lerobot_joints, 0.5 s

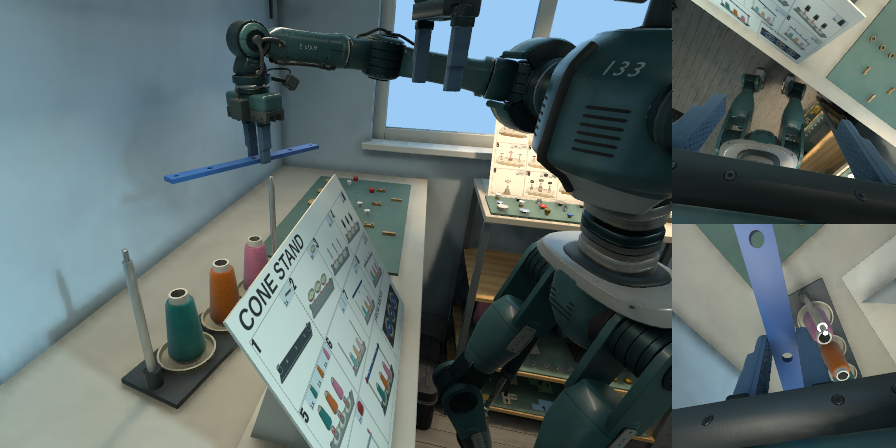R joints 99 24 -95 50 -84 97 164, 608 -229 1090, -4 -3 -100, -67 74 0, 26. L joints 127 13 -89 92 -53 98 -98, 352 -9 1257, 0 0 -100, 0 -100 0, 110. Torso joints 454. Base. Camera 581 539 1295, -15 -89 -42, -99 16 3
{"right_j1.pos": 98.9, "right_j2.pos": 24.0, "right_j3.pos": -94.8, "right_j4.pos": 50.2, "right_j5.pos": -83.5, "right_j6.pos": 97.0, "right_j7.pos": 164.0, "right_grip.pos": 23, "left_j1.pos": 127.0, "left_j2.pos": 13.5, "left_j3.pos": -88.7, "left_j4.pos": 92.4, "left_j5.pos": -53.4, "left_j6.pos": 97.6, "left_j7.pos": -98.1, "left_grip.pos": 100, "t1.pos": 454.1, "forward.pos": 0.0, "left.pos": 0.0, "turn_left.pos": 0.0}

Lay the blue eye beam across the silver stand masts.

{"right_j1.pos": 99.0, "right_j2.pos": 23.8, "right_j3.pos": -94.8, "right_j4.pos": 50.1, "right_j5.pos": -83.5, "right_j6.pos": 97.1, "right_j7.pos": 164.0, "right_grip.pos": 13, "left_j1.pos": 126.9, "left_j2.pos": 13.7, "left_j3.pos": -88.7, "left_j4.pos": 92.6, "left_j5.pos": -53.4, "left_j6.pos": 97.6, "left_j7.pos": -98.2, "left_grip.pos": 100, "t1.pos": 454.2, "forward.pos": 2.2, "left.pos": 1.2, "turn_left.pos": 3.0}
